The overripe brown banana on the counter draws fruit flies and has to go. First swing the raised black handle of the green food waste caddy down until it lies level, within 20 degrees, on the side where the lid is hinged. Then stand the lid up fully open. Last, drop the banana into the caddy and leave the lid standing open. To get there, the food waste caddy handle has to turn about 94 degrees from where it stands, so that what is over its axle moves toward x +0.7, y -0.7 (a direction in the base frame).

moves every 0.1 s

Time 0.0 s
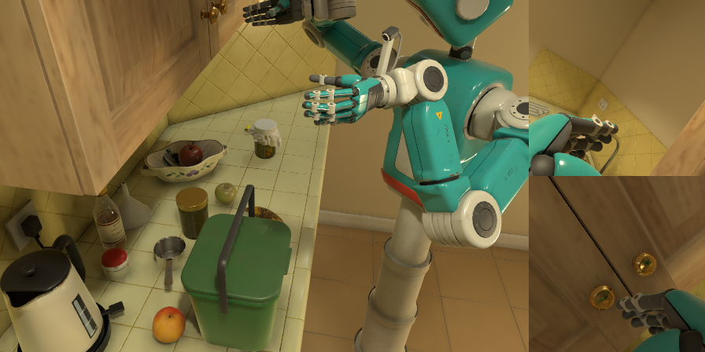C535 R495550461420510441442513581064t510492581i514569582m503570583r492570580l481569568e535569511 L514552376401498517516505598063t510508581i514431582m503430583r492430580l481431568e571597365

R502499500 L502499500
R502500500
R499503499501499500500
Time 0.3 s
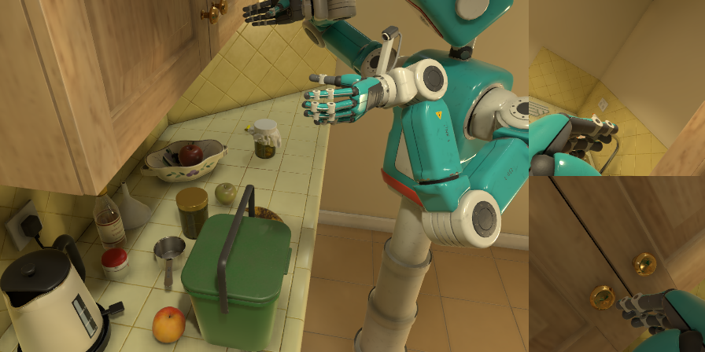C535 R494550461420510441442513581064t510492581i514569582m503570583r492570580l481569568e535569511 L514552376401498517516506598063t510508581i514431582m503430583r492430580l481431568e570597365

R495507496503498499500
R490512493506496498500 L502500499
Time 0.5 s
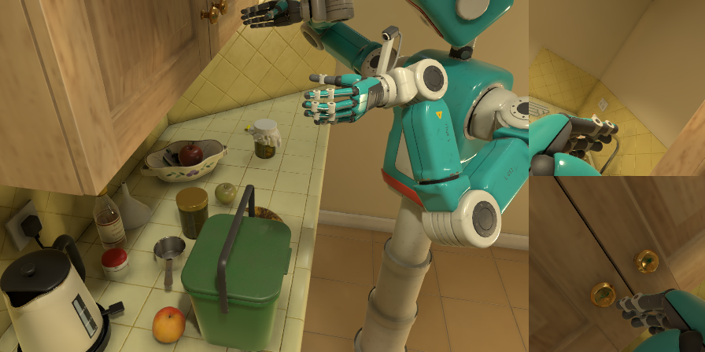C535 R493551460421512440441511580064t510492581i514569582m503570583r492570580l481569568e533571510 L514552376401498517516506598063t510508581i514431582m503430583r492430580l481431568e570597365

R485519490508495497500
R482525487510493496500
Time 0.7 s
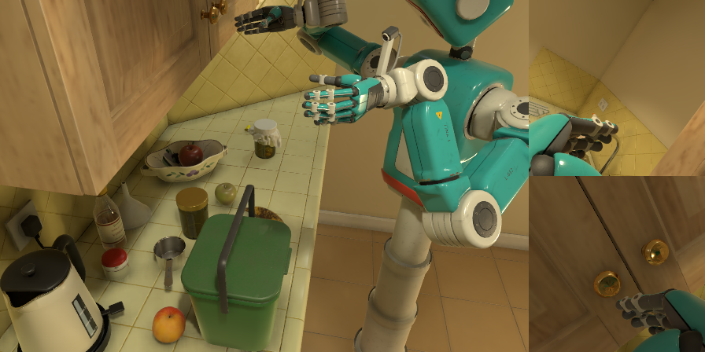C535 R490555458423517438438508578064t510492581i514569582m503570583r492570580l481569568e531574509 L514552376401498517517506598063t510508581i514431582m503430583r492430580l481431568e570597365

R481532483512492496500e480535484
R481539478514491496500e483537482
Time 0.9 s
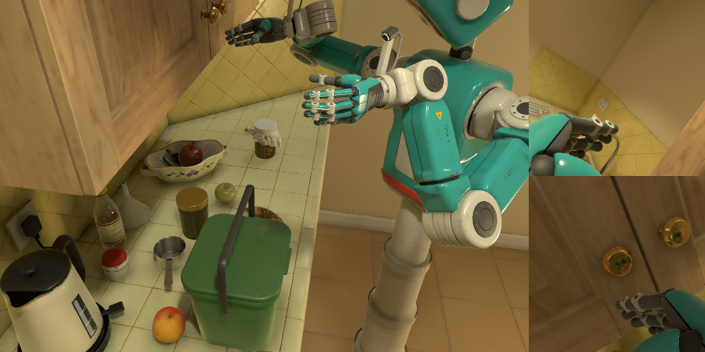C535 R485562454428525435434504575064t510492581i514569582m503570583r492570580l481569568e526582506 L514552376401498517516506598063t510508581i514431582m503430583r492430580l481431568e571597365

R484545472517489496500e485540478
R489550467519488496500e488545473
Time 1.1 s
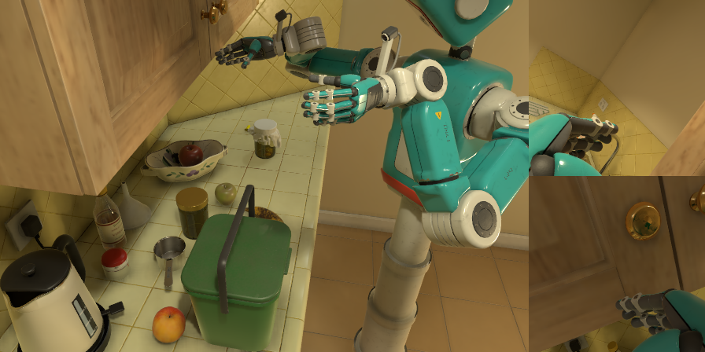C535 R481572448434535434428497570064t510492581i514569582m503570583r492570580l481569568e523590501 L514552376401498517516506598063t510508581i514431582m503430583r492430580l481431568e571597365

R495552462521487497500e492547468
R500551461523488500500e498547463
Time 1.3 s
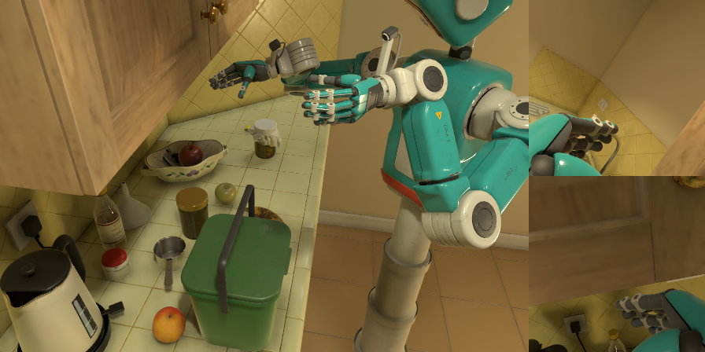C535 R480581443439544434424491564064t510492581i514569582m503570583r492570580l481569568e521600495 L514552376401498517516505598063t510508581i514431582m503430583r492430580l481431568e571597365

R506544463525490503500e503545459
R511537465526493504500e508541456
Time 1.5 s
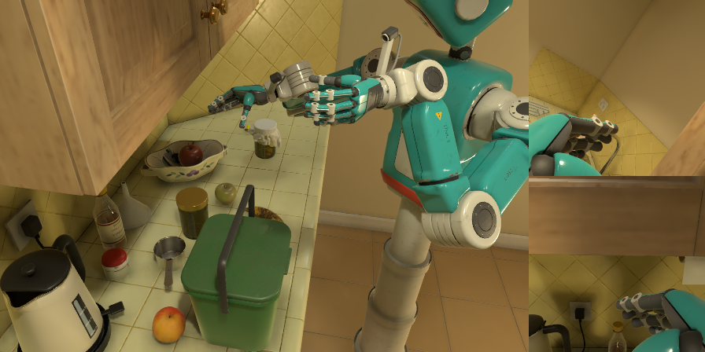C535 R480594432445557439418477552064t510492581i514569582m503570583r492570580l481569568e522610486 L514552376401498517516505598063t510508581i514431582m503430583r492430580l481431568e571597365

R516531466527494505500e512535454
R521525466527495506500e516530454
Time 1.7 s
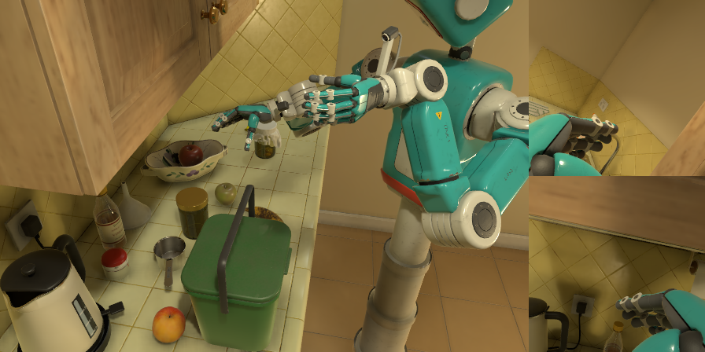C535 R483601425445566449417464543064t510492581i514569582m503570583r492570580l481569568e525617477 L514552376401498517516505598063t510508581i514431582m503430583r492430580l481431568e570597365

R526518467526495506500e519524455
R528512470523495505500e521519457
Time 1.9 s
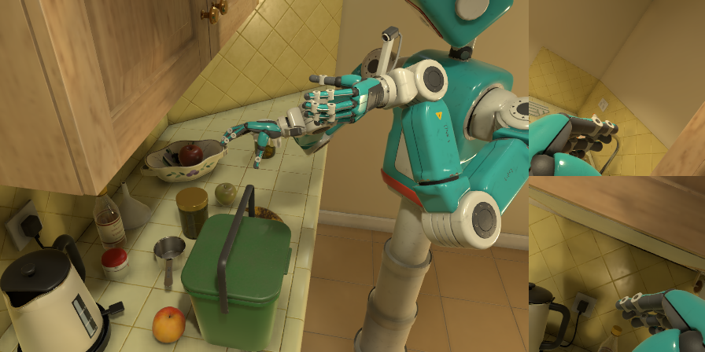C535 R487605420444571457417456535064t510492581i514569582m503570583r492570580l481569568e529623468 L514552376401498517516505598063t510508581i514431582m503430583r492430580l481431568e570597365

R529506474521496504500e521514461
R528502478518497504500e520509466
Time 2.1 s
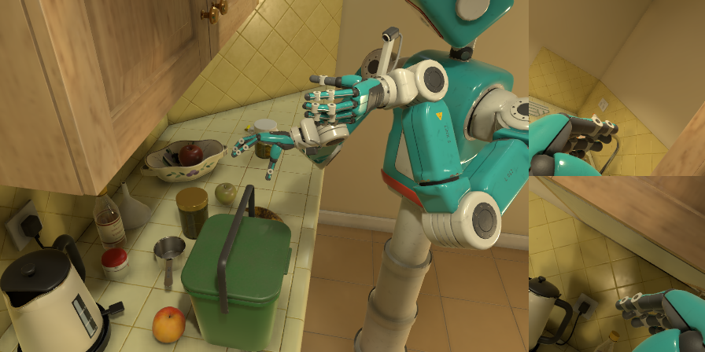C535 R494607413443576470418447521064t510492581i514569582m503570583r492570580l481569568e534626459 L514552375401498517516505598063t510508581i514431582m503430583r492430580l481431568e570597365

R525498483515498504500e518505472
R521497488512498503500e516503477
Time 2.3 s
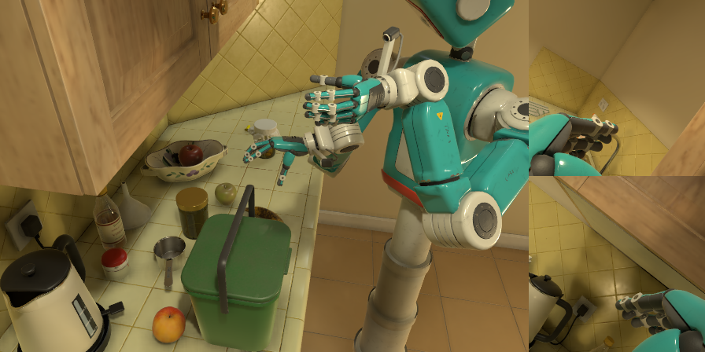C535 R499607409441577478420442514064t510492581i514569582m503570583r492570580l481569568e538627453 L514552375401498517516505598063t510508581i514431582m503430583r492430580l481431568e570597365

R516497492509498502500e512501483
R511497495506499501500e507500489
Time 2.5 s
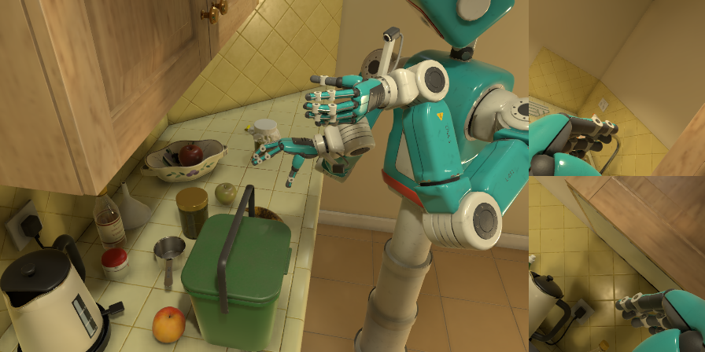C535 R503607407440578483420440508064t510492581i514569582m503570583r492570580l481569568e541628450 L514552375401498517516505598063t510508581i514431582m503430583r492430580l481431568e570597365

R506498498
hold
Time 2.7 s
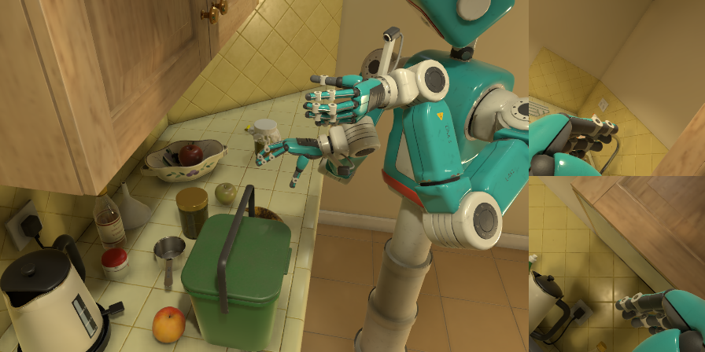C535 R504606406439578485421440507064t510492581i514569582m503570583r492570580l481569568e542628448 L514552375401498517516505598063t510508581i514431582m503430583r492430580l481431568e570597365

hold
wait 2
R502499502
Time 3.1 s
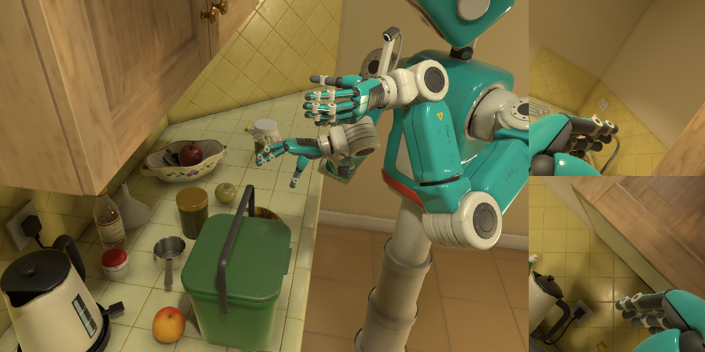C535 R504606406439578484420440507064t510492581i514569582m503570583r492570580l481569568e542628448 L514552375401498517516505598063t510508581i514431582m503430583r492430580l481431568e570597365

R502499503
hold
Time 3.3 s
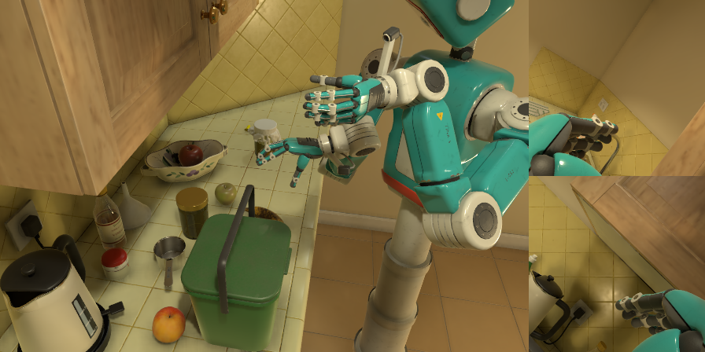C535 R504606407439578484420440507064t510492581i514569582m503570583r492570580l481569568e542628449 L514552375401498517516505598063t510508581i514431582m503430583r492430580l481431568e570597365

hold
hold
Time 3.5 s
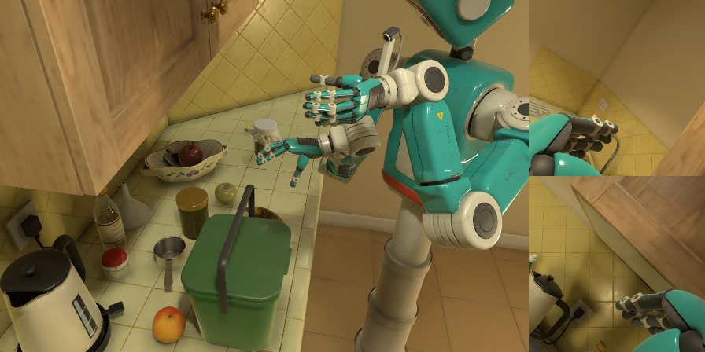C535 R504606407439578484420440507064t510492581i514569582m503570583r492570580l481569568e542628449 L514552375401498517516505598063t510508581i514431582m503430583r492430580l481431568e570597365

R496505500t500505501i500495501m500495500r500495500l500496502
R491512499
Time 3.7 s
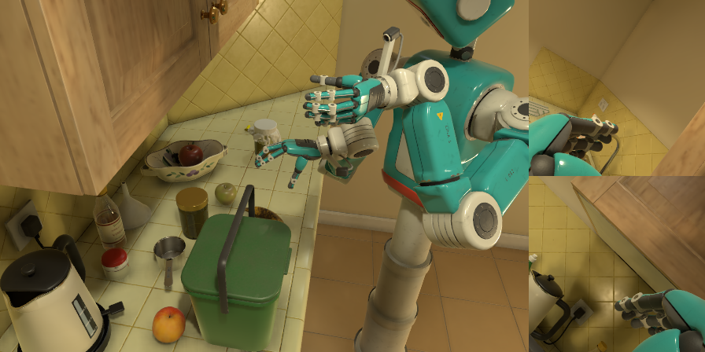C535 R503608406439578485421440507063t510495582i514567583m503567583r492568580l481567569e542628449 L514552375401498517516505598063t510508581i514431582m503430583r492430580l481431568e570597365

R488515498t500506500i500494500m500495500r500495500
R488515498t500505500i500496500m500495500r500495500
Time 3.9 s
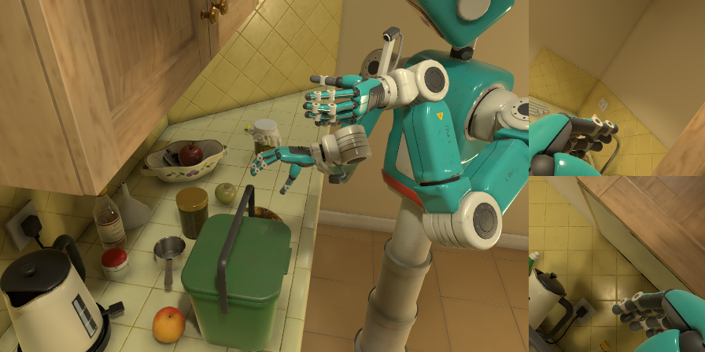C535 R501610406439578485421440507058t510497582i514564583m503565583r492565580l481565569e542629451 L514552375401498517516505598063t510508581i514431582m503430583r492430580l481431568e570597365

R489515498t500504500i500496500m500495500r500495500l500497501
R489515498t500505500i500495500m500495500r500495500l500488503e493499508
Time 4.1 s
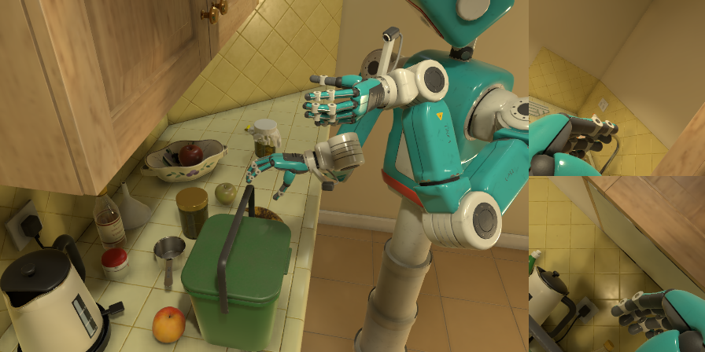C535 R497615405440578484420440507051t510501582i514561583m503561583r492561580l481563570e542629452 L514552375401498517516505598063t510508581i514431582m503430583r492430580l481431568e570597365

R489514499t500505500m500495500r500495500e488496509
R489513499t500505500i500496500m500495500r500495500l500491501e486495508
